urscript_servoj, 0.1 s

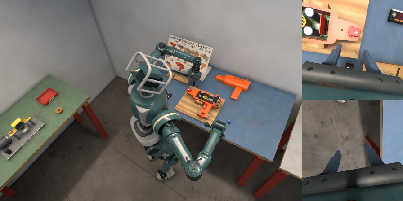R joints 72 96 -68 129 -86 92 -88, 302 -390 157, 0 0 -100, 85 52 0, 64. L joints 98 35 -112 84 -61 79 -109, 465 162 94, -30 -17 -94, -49 87 0, 57. Torso joints 425. Base. Camera -186 -832 1471, 16 58 -80, 90 -41 -12
servoj([1.2595, 1.6677, -1.1813, 2.2464, -1.4966, 1.6130, -1.5373]) # right
rq_move(107) # right
servoj([1.7182, 0.6105, -1.9619, 1.4601, -1.0628, 1.3870, -1.9098]) # left
rq_move(123) # left
set_torso([0.425])
set_base([0.000, 0.000, 0.0000])

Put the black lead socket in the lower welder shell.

servoj([1.7391, 0.5969, -1.9861, 1.4004, -1.1879, 1.3602, -1.9820]) # left
